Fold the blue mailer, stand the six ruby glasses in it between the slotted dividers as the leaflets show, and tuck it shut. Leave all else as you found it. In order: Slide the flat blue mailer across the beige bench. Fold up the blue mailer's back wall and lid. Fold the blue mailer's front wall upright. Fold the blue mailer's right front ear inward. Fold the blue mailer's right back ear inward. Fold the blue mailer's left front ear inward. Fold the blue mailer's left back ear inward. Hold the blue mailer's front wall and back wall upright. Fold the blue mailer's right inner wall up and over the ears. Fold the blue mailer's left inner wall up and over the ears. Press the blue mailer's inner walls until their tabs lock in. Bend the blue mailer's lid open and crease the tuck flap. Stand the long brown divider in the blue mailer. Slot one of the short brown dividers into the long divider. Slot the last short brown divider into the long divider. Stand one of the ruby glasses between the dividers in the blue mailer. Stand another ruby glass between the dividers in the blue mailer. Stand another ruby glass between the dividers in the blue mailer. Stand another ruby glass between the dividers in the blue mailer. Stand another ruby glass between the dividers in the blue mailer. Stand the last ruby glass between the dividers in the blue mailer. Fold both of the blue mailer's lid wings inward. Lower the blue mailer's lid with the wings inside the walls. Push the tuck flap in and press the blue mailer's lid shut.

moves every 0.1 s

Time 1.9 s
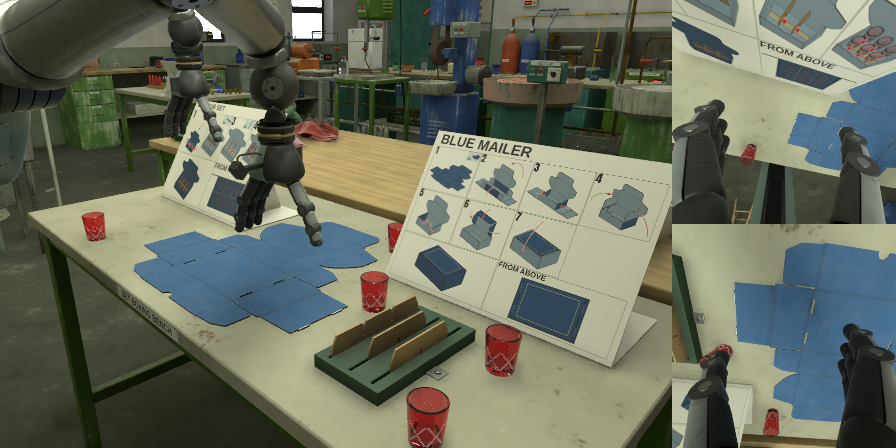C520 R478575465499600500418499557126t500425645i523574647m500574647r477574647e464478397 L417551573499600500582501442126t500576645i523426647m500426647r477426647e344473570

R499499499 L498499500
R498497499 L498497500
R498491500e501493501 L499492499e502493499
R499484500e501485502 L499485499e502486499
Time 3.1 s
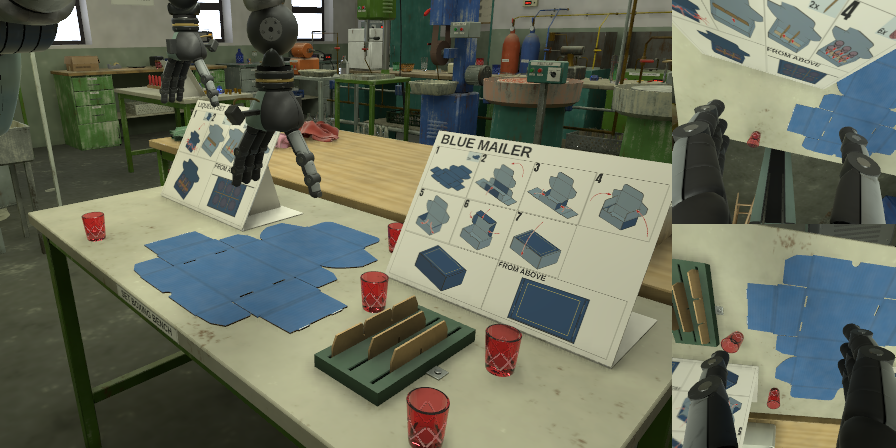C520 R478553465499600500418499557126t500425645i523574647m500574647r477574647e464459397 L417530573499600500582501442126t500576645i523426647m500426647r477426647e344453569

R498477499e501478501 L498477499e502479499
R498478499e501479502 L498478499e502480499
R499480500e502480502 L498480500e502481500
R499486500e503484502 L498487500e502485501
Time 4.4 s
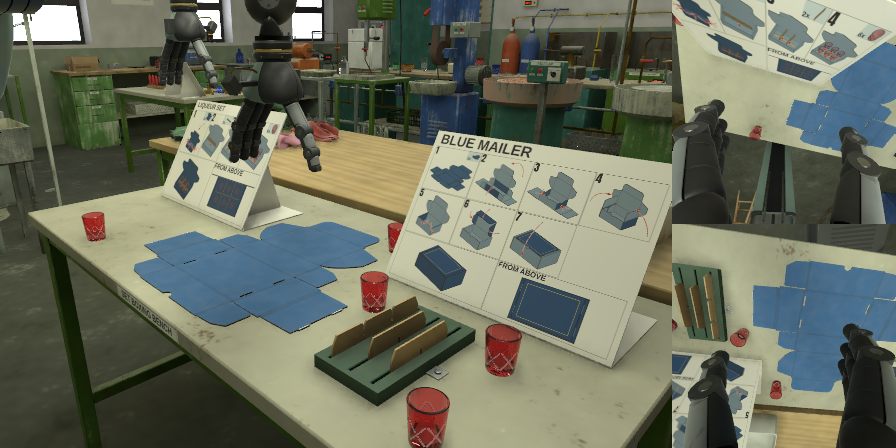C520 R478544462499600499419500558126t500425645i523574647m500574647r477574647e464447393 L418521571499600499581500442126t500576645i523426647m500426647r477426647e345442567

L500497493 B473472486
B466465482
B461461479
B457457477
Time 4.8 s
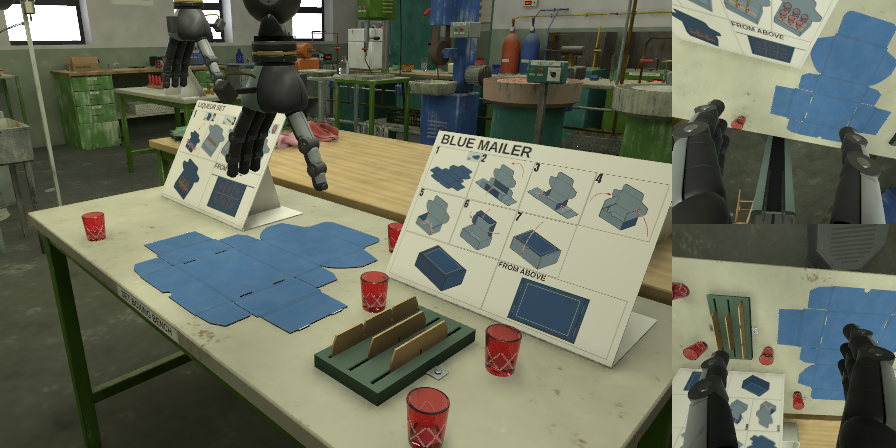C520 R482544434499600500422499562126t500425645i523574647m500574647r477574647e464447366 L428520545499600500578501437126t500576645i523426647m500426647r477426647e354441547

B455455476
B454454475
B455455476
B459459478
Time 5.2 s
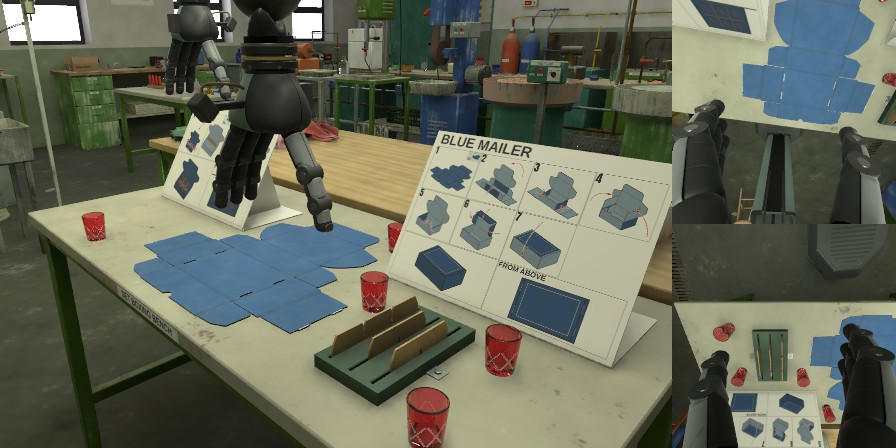C520 R484544400499600500426499567126t500425645i523574647m500574647r477574647e462447330 L437520514499600500574501433126t500576645i523426647m500426647r477426647e366442517

B463463480
B470469483
B477476487
B484484491
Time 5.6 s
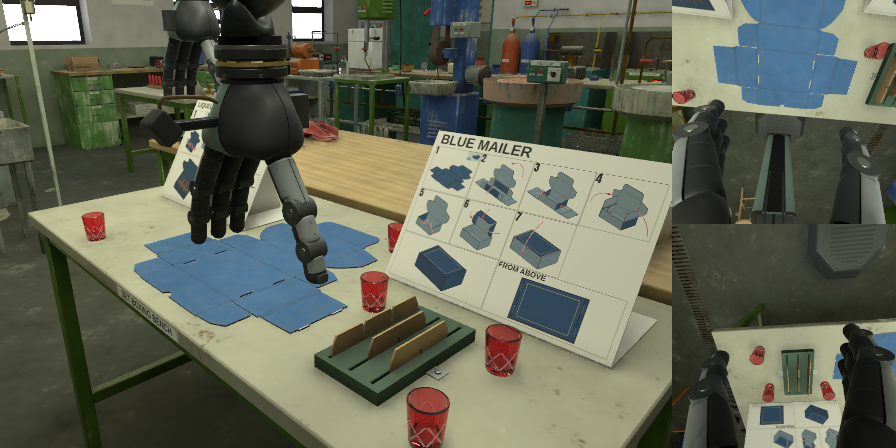C520 R484544368499600500430499572126t500425645i523574647m500574647r477574647e459447304 L444520485499600501569501428126t500576645i523426647m500426647r477426647e372442496

B492492496
hold
hold
hold
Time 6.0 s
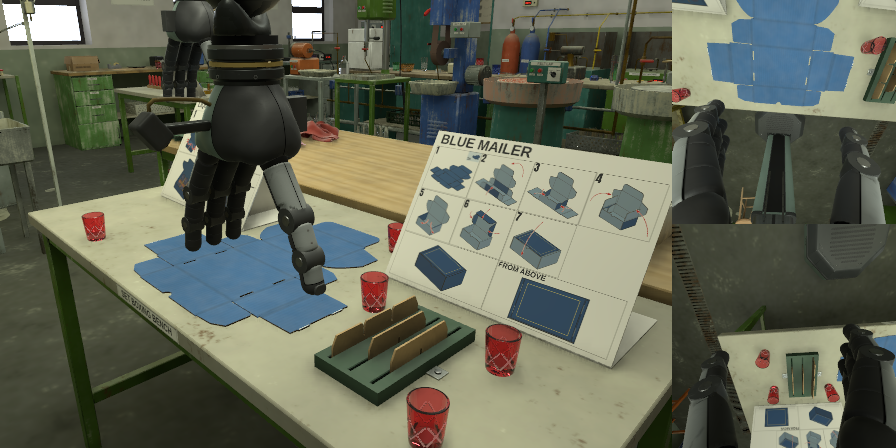C520 R484544365499600500431499572126t500425645i523574647m500574647r477574647e458447301 L445520482499600500569501428126t500576645i523426647m500426647r477426647e373442493

hold
hold
hold
hold
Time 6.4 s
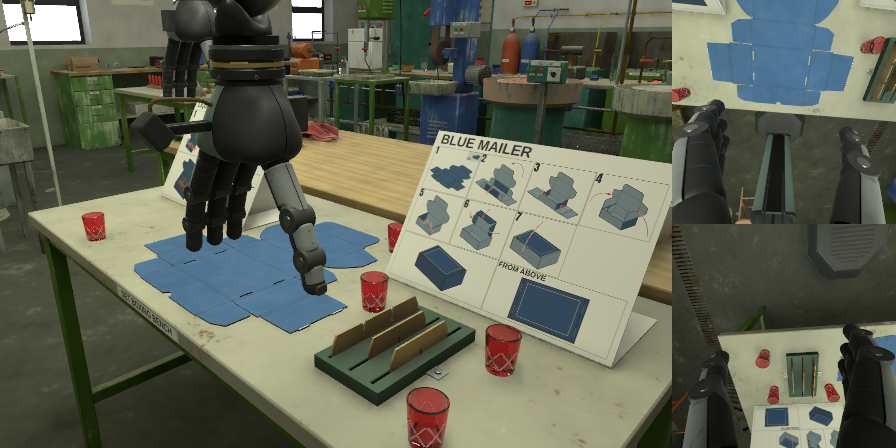C520 R484544364499600500431499572126t500425645i523574647m500574647r477574647e458447300 L445520481499600500569501428126t500576645i523426647m500426647r477426647e373442493

hold
L498500501
hold
L498500500500498500500
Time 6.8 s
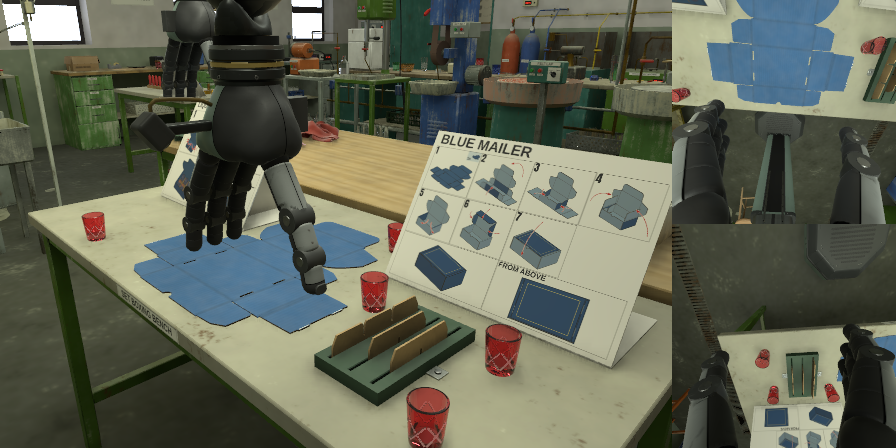C520 R484544365499600500431499572126t500425645i523574647m500574647r477574647e458447300 L445520482499600500569501428126t500576645i523426647m500426647r477426647e373442493

L498501502500495500500
L498503504500491500500
L499505506500488499500
L499506508500485499500e500503502
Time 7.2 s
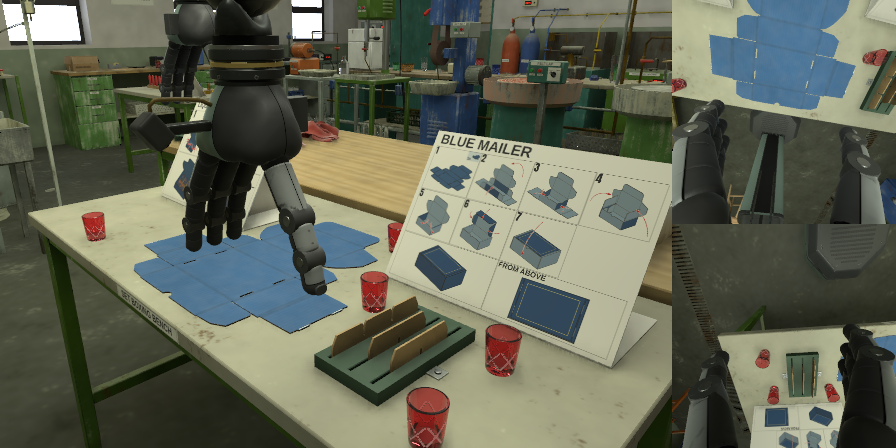C520 R484544364499600500431499572126t500425645i523574647m500574647r477574647e458447300 L445522483499600500578501437126t500576645i523426647m500426647r477426647e373443494

L498507509499482500500e500503501
L497508510499479500500e500505503
L497511511499476500500e500508504
L497512513500474499500e500508505
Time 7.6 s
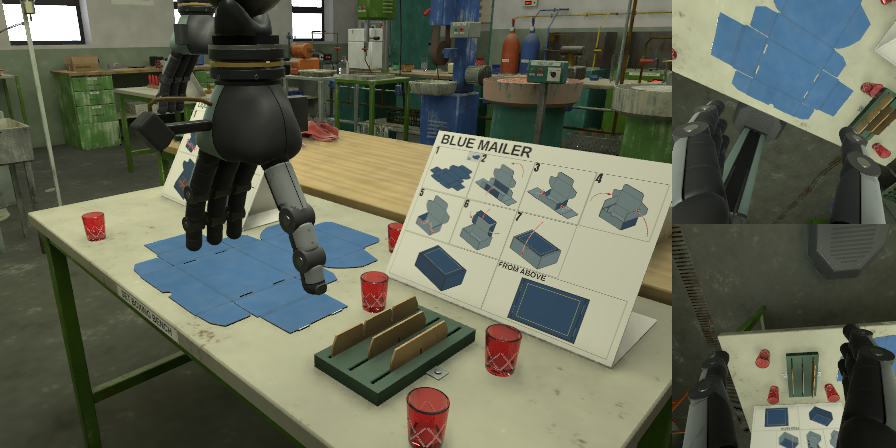C520 R484544365499600500431499572126t500425645i523574647m500574647r477574647e458447300 L445526488500600499593500464126t500576645i523426647m500426647r477426647e372445496

L497513514500472500500e499509505
L497514515499470500500e500509505
L496515516499467500500e499510506
L495516517500465500500e498510506
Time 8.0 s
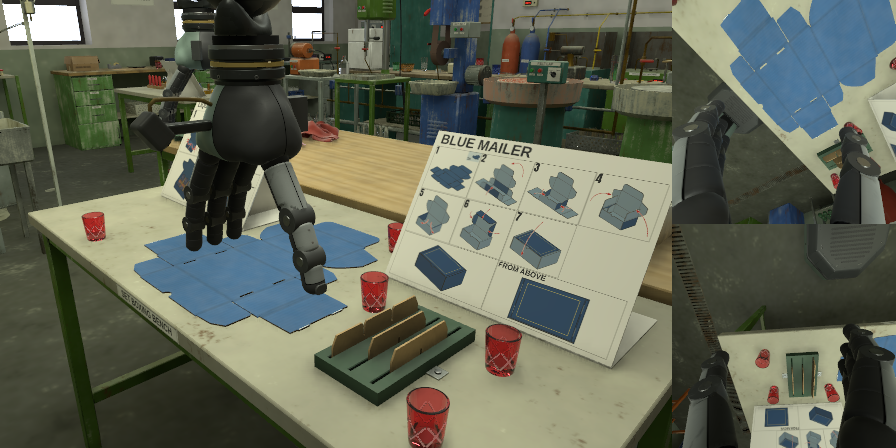C520 R484544365499600500431499572126t500425645i523574647m500574647r477574647e458447300 L444532494500600498600500510126t500576645i523426647m500426647r477426647e371449499

L494517517500465500500e498511506
L494518517500464500500e498511506
L493518518500463500500e498511506
L492519518499462500500e498513507
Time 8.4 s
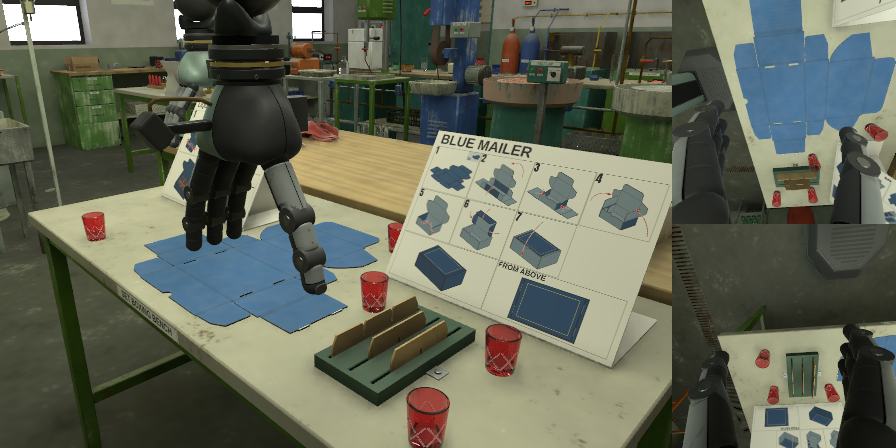C520 R484544365499600500431499572126t500425645i523574647m500574647r477574647e458447300 L443540502501600498580500560126t500576645i523426647m500426647r477426647e369453502

L492519518499462500500e498511506
L492519519500462500500e497511506
L491519518500463501500e498512505
L490518517500464501500e498513505
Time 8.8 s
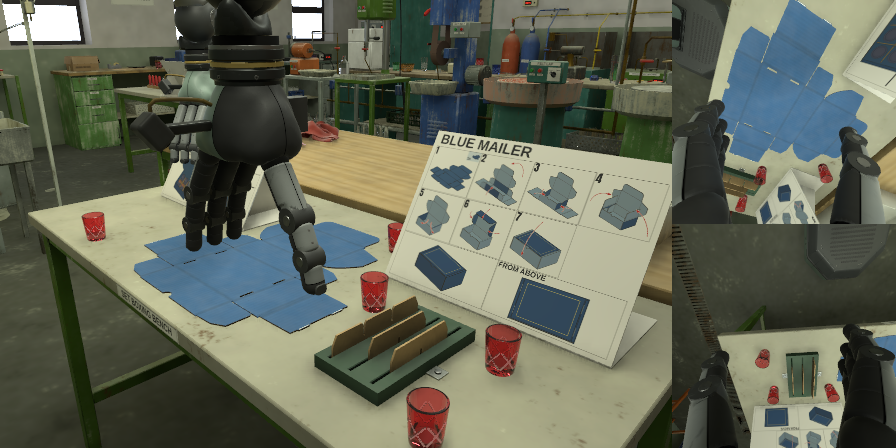C520 R484544365499600500431499572126t500425645i523574647m500574647r477574647e458447300 L440549510501600498535501594126t500576645i523426647m500426647r477426647e367458506

L489518516500465500500e498511505
L489518516500466500500e496509505
L490516514500469500500e498511504
L490515514500471501500e498509503
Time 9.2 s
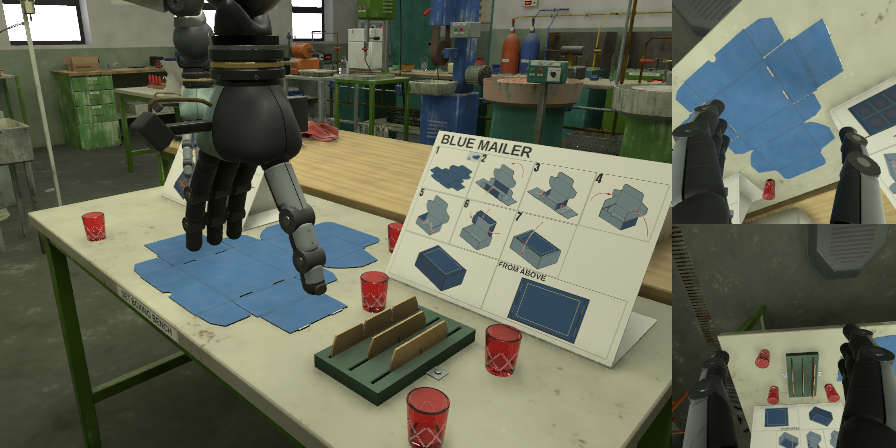C520 R484544365499600500431499572126t500425645i523574647m500574647r477574647e458447300 L436557517501600499485501599126t500576645i523426647m500426647r477426647e365462508

L491514513501473500500e498508503
L491513511501475500500e498509503
L490512509500478500500e498509503
L491510509500481500500e500506501
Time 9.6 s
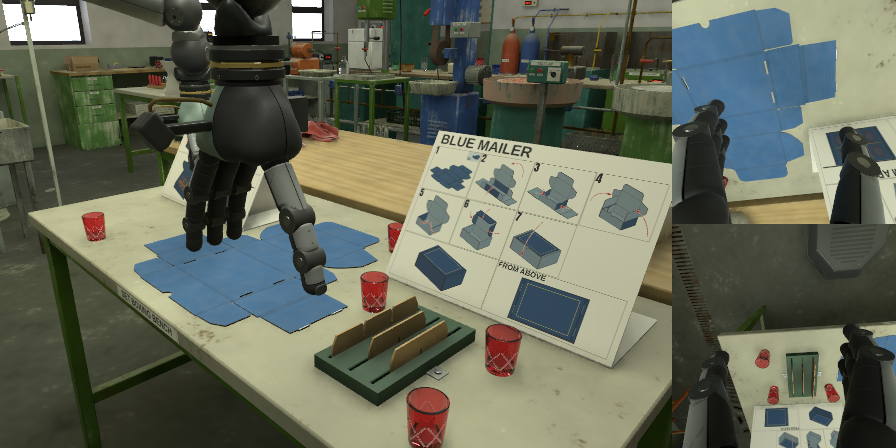C520 R484544365499600500431499572126t500425645i523574647m500574647r477574647e458447300 L433563522500600499449501586126t500576645i523426647m500426647r477426647e363465510

L493508508500484500500e500506501
L494506505500487500500e501505500
L495504503501491500500
L496502502501494500500
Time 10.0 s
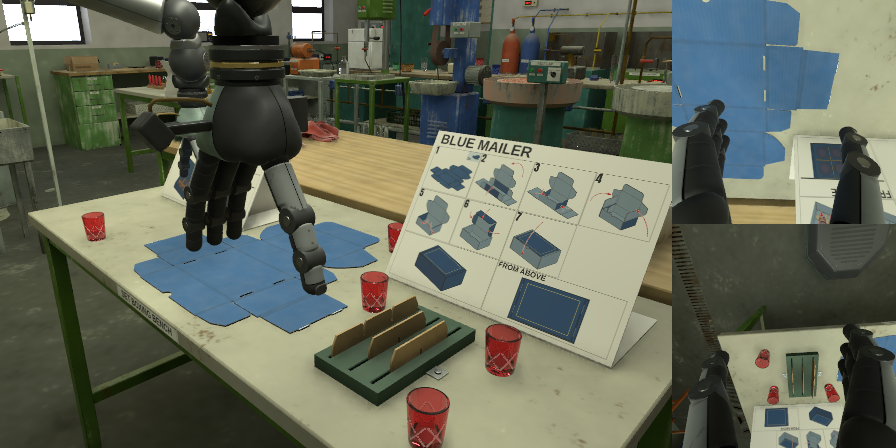C520 R484544365499600500431499572126t500425645i523574647m500574647r477574647e458447300 L431566525500600500433500574126t500576645i523426647m500426647r477426647e362467511

L497501501500497500500
hold
hold
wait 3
L498498500
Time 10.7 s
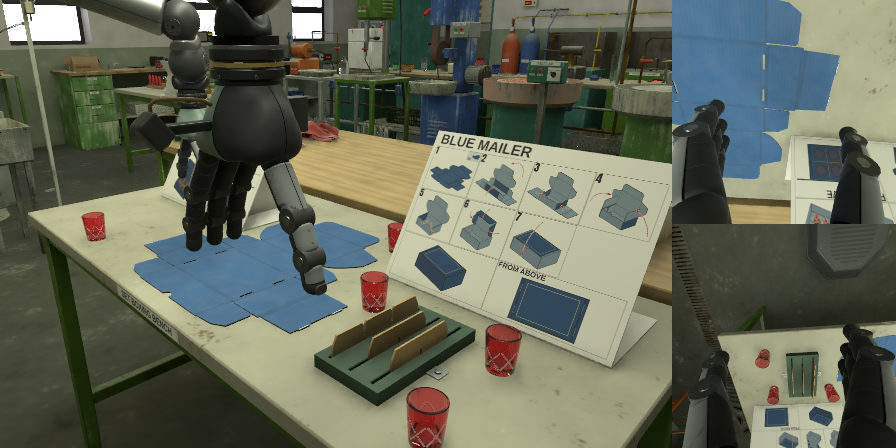C520 R484544365499600500431499572126t500425645i523574647m500574647r477574647e458447300 L430567525500600500431500572126t500576645i523426647m500426647r477426647e362467511

hold
hold
L498499499
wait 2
R499500500501501500500
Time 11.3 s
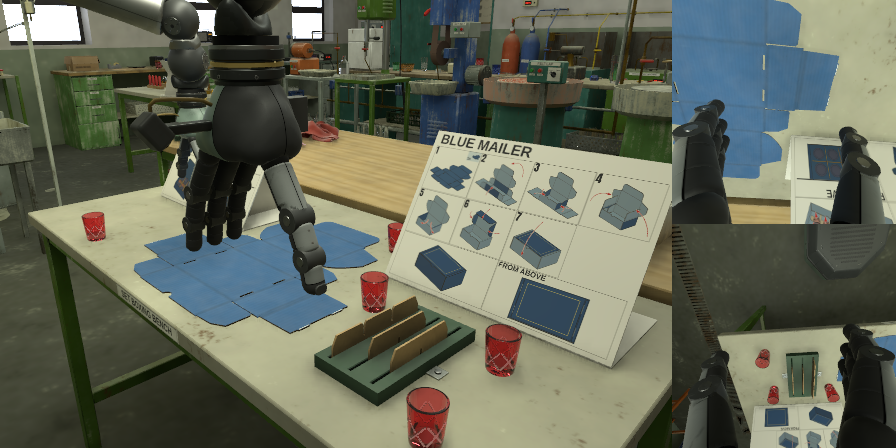C520 R484544365499600500431499572126t500425645i523574647m500574647r477574647e458447300 L430566525500600500431500572126t500576645i523426647m500426647r477426647e362467511

R499502501502502501500
R499504502503504502500
R499507504505506503500
R500510506506507504500e503521494
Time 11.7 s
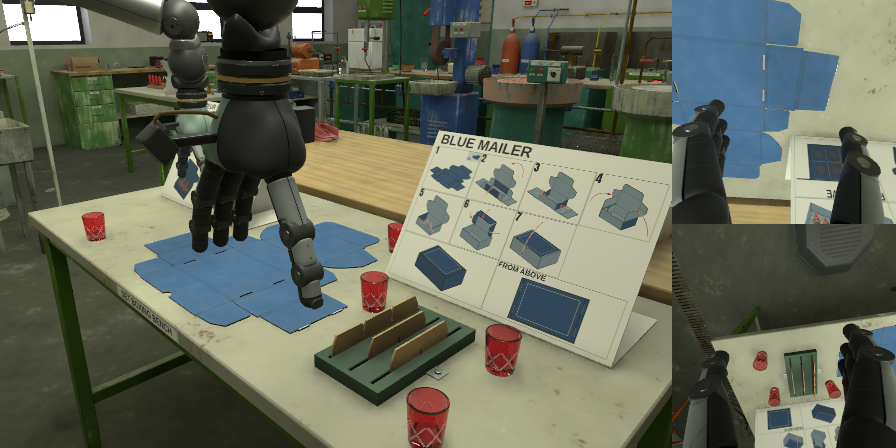C520 R485547366495600506436492577126t500425645i523574647m500574647r477574647e458451299 L430566525500600500431500572126t500576645i523426647m500426647r477426647e362467511

R500512508507508505500e504526494
R499515511508509506500e504528495
R498518515509510507500e504533495
R497520519510510509500e505538497
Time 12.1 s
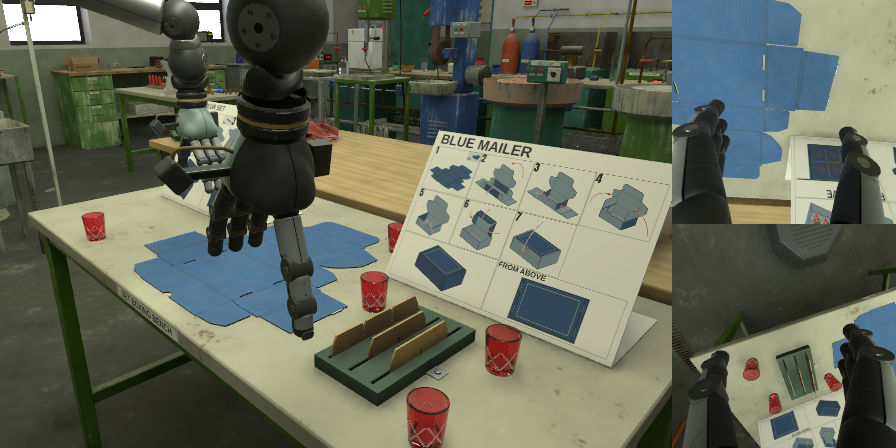C520 R485554372487597519449476583126t500425645i523574647m500574647r477574647e459462296 L430567525500600500431500572126t500576645i523426647m500426647r477426647e362467511

R496521525511509510500e507542501 L498499500
R494523531511509511500
R492524537510508511500e511546512
R489525543509507512500e511548518
